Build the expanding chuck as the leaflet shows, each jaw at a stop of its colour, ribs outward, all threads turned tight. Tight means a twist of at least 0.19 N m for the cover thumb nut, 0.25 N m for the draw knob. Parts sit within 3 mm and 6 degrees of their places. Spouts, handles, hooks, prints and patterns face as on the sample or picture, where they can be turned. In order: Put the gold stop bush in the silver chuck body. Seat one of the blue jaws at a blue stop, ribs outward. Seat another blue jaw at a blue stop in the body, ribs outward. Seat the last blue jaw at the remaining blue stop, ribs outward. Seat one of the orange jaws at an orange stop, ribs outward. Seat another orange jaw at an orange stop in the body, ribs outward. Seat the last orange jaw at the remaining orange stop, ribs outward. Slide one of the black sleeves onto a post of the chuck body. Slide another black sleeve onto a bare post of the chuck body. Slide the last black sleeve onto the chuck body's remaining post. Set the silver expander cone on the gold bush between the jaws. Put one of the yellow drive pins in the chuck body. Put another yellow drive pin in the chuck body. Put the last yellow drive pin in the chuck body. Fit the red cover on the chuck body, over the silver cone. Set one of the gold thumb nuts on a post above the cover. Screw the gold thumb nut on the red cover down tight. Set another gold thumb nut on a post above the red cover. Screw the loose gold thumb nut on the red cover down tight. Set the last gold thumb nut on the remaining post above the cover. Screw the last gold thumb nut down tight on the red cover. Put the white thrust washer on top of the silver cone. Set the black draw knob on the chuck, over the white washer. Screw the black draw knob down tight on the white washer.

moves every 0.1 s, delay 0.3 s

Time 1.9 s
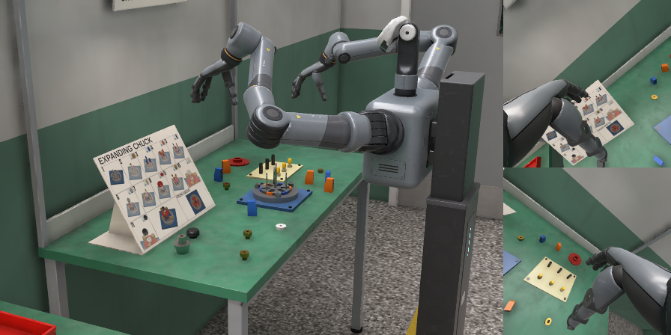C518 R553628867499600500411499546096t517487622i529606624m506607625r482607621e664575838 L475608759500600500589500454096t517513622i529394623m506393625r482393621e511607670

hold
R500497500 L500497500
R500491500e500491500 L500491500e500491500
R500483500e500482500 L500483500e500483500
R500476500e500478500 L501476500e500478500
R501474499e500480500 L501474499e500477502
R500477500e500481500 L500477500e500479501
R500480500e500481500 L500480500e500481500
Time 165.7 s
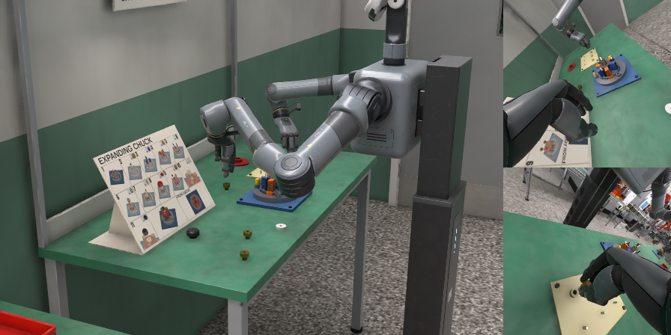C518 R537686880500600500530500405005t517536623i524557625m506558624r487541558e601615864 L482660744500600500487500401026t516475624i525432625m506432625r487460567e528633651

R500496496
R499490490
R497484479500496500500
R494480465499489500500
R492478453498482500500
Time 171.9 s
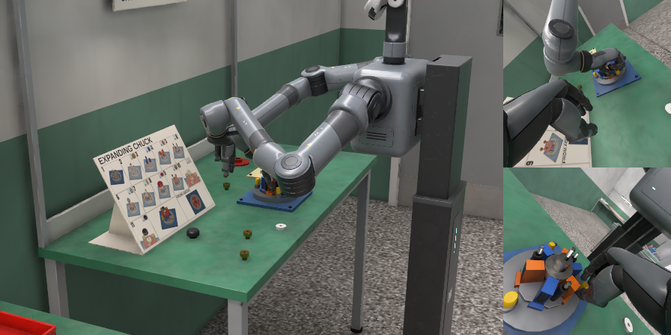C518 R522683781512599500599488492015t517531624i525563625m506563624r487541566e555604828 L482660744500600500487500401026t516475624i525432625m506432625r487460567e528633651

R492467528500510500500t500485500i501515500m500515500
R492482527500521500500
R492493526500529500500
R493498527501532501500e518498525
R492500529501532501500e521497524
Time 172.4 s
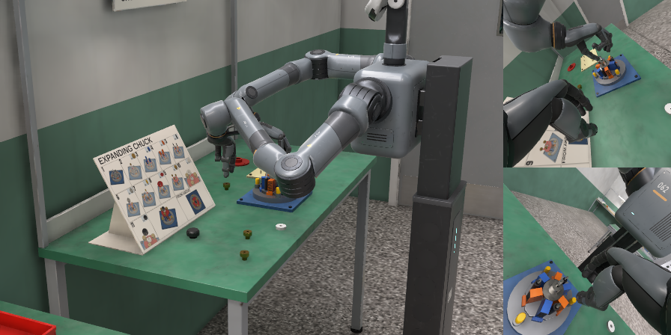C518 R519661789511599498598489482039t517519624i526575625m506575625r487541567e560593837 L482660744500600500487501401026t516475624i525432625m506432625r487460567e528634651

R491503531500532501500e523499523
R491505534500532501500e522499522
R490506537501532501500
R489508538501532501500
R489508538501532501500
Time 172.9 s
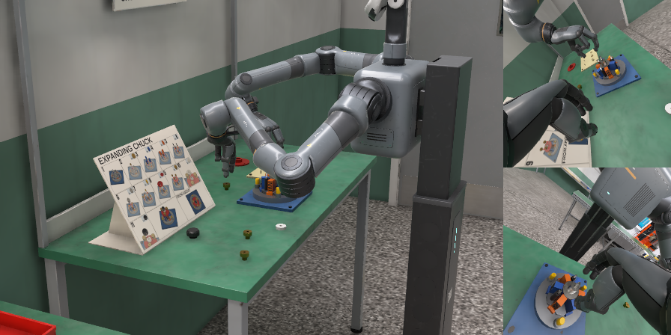C518 R514661805508599493570490430047t517515624i526578624m506578624r487541567e571592850 L482660744500600500487500401026t516475624i525432625m506432625r487460567e528634651

R489508538501532500500e520500514
R490508537501532500500e520496512
R490508537502532501500
R489508537502531501500
R489508538501531500500
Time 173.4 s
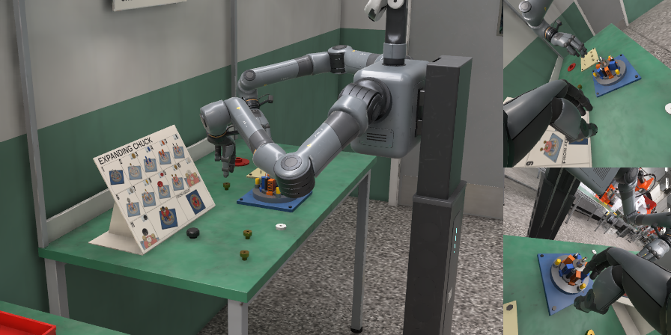C518 R508665826503600492517491402047t517515624i526579624m506578624r487541567e583592858 L482660744500600500487500401026t516475624i525432625m506432625r487460567e528633651

R489508538501532500500
R489508538502532500500e513495506
R489508537502532500500
R489508537502532500500
R489508537502532500500
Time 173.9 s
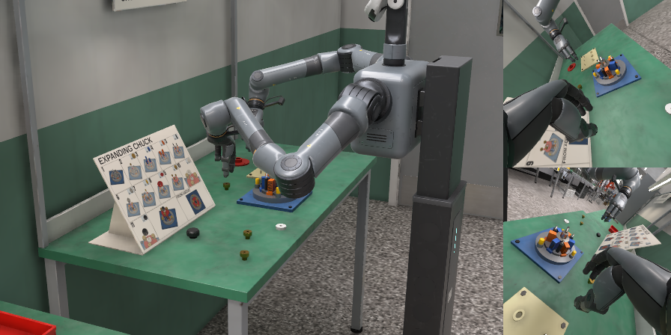C518 R502669846499600494459494409047t517515624i526579624m506578624r487541567e592592863 L482660744500600500487500401026t516475624i525432625m506432625r487460567e528633651

R489508537501532500500e504494501
R488508537501532500500e497492499
R488507537502532499500e495491497
R489507535502532499500e489488495
R490508532501532499500e482484491
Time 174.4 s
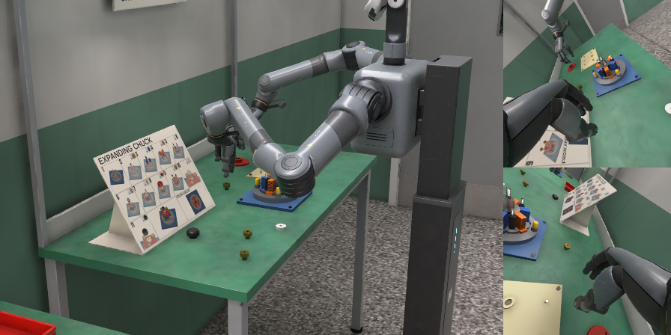C518 R496674867497600497414496449047t517515624i526579624m506578624r487541567e594590864 L482660744500600500487500401026t516475624i525432625m506432625r487460567e528633651

R490507529501532499500e475479485
R491507527501532499500e464477477
R492506525501532499500e455476466
R490504528502527499500
R488505533502517500500
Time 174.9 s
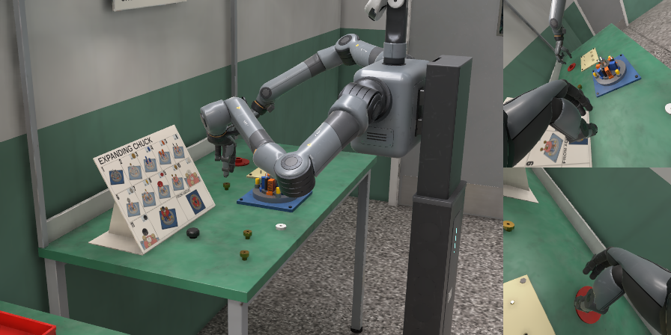C518 R490678885498600498400498507047t517515624i526579624m506578624r487541567e583582857 L482660744500600500487500401026t516475624i525432625m506432625r487460567e528633651

R491513528501509500500
R497521516
R499518504
R500508499
hold
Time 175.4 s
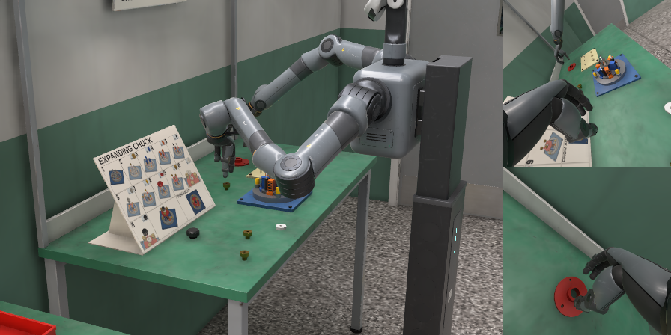C518 R486683899499600499409499541047t517515624i526579624m506578624r487541567e573589851 L482660744500600500487500401026t516475624i525432625m506432625r487460567e528633651

R500500499
hold
hold
hold
hold
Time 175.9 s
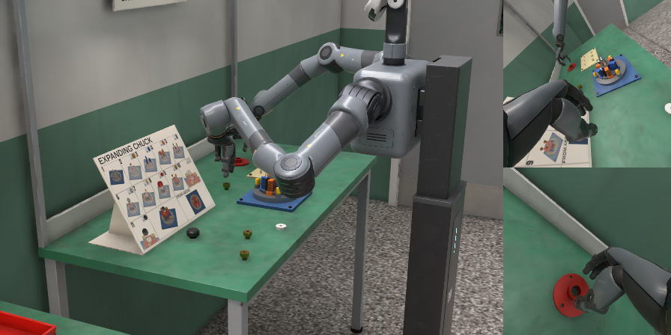C518 R486687899499600500409499541047t517515624i526579624m506578624r487541567e572591851 L482660744500600500487500401026t516475624i525432625m506432625r487460567e528633651

hold
hold
R500508500
R500517500
R500521500
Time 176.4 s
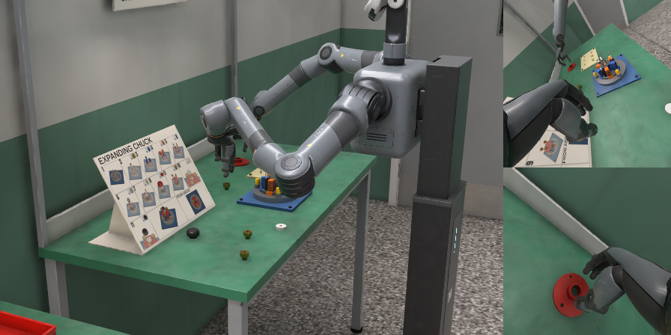C518 R486687899499600500409499541047t517515624i526579624m506578624r487541567e572591851 L482660744500600500487500401026t516475624i525432625m506432625r487460567e528633651

R499520500
R500516500
R501511500
R500505500
hold
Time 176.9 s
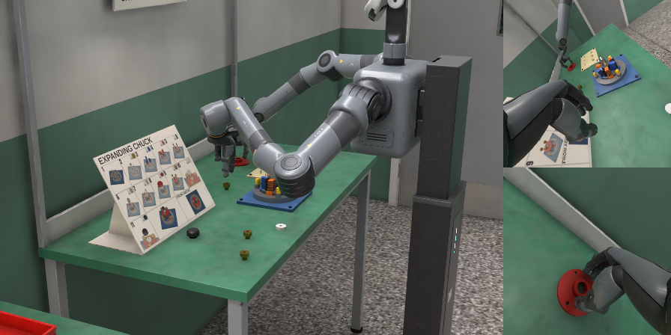C518 R485696899499600499409499541047t517515624i526579624m506578624r487541567e572600850 L482660744500600500487500401026t516475624i525432625m506432625r487460567e528633651

Rt500506500i500495500m500495500
hold
Ri500495500m500495500
Rt500505500i500495500m500495500
R500502501t500505500i500496500m500495500
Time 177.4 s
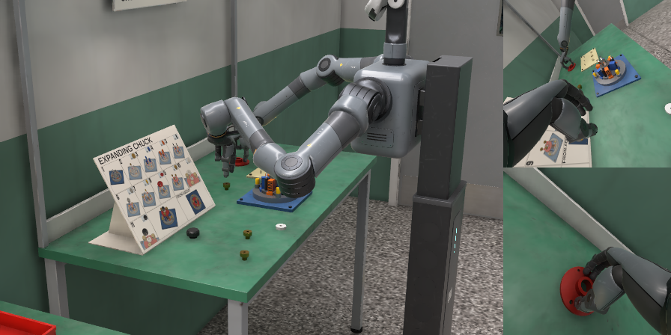C518 R485697899499600499409499541044t516516624i526576625m506576625r487541567e572602850 L482660744500600500487500401026t516475624i525432625m506432625r487460567e528633651

Rt501500500i500496500m500495500
Rt500499500i500495500m500501500
Rt500502500i500501500m500499500
Rt501509499i500498500m500497499r500500499
Rt501515497i500495499m500493498r500500497
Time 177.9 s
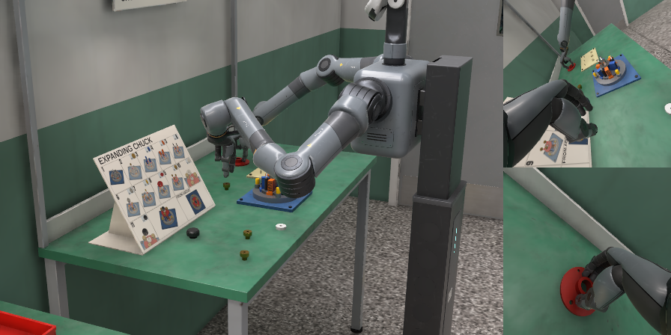C518 R485697899499600499409499541035t517519624i526570625m506570625r487541567e572602850 L482660744500600500487500401026t516475624i525432625m506432625r487460567e528633651

Rt502518496i499493498m500492497
Rt501515496m500492497r500500497
R500498501t501516496i499492498m500491497r500500497
R500493501t501516497r500500497
R500485501t501513498i499493499m500492498r500500497
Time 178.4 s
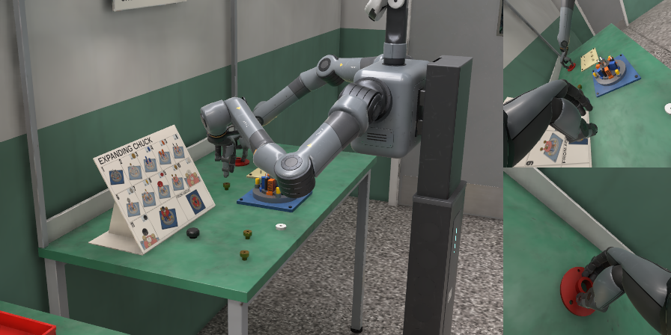C518 R485698899499600499409499541031t517522623i526569624m506570624r487541564e572602850 L482660744500600500487500401026t516475624i525432625m506432625r487460567e528633651

R500480500500500500500t501511498i500495499m500493498r500500497
R500482500
R500491499t501513498i500494499m500493498r500501498
Rt501515497i499493499m500492498r500501498
Rt501517496i499492498m500491497
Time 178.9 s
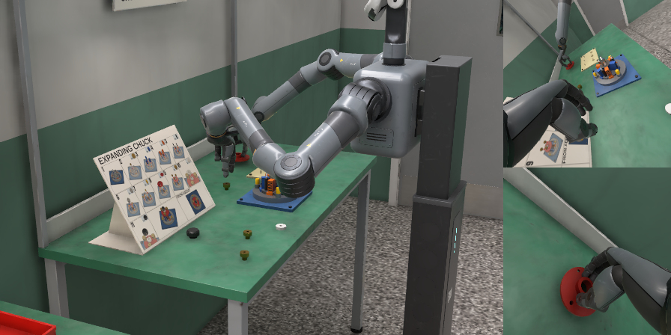C518 R485691899499600499409499541031t516522624i526569624m506570625r487541559e572595851 L482660744500600500487500401026t516475624i525432625m506432625r487460567e528633651

Rr500501499
hold
Rt502516496
R501495496
R503488489
